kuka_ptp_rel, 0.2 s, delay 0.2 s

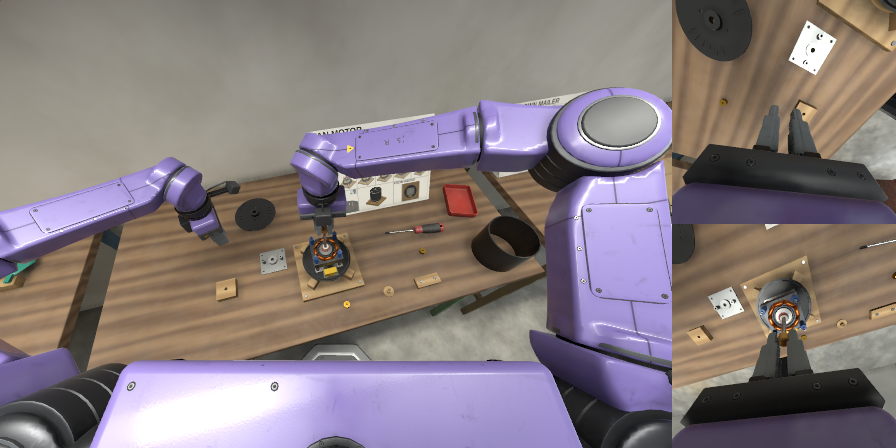R joints 115 13 69 101 88 85 50, 416 29 235, 0 0 -100, 10 -100 0, 15. L joints 111 73 59 120 62 93 -42, 426 305 172, 0 0 -100, -87 -50 0, 17. Torso joints 832. Base. Head 0 57. Camera 120 0 714, 54 0 -84, 0 -100 0

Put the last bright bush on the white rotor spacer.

R: PTP_REL {A1 -0.70, A2 -0.38, A3 -0.44, A4 0.00, A5 -0.64, A6 -0.89, A7 0.57}
R: GRIP(0.0)
L: PTP_REL {A1 -0.03, A2 -0.05, A3 0.00, A4 -0.07, A5 0.03, A6 -0.03, A7 -0.01}
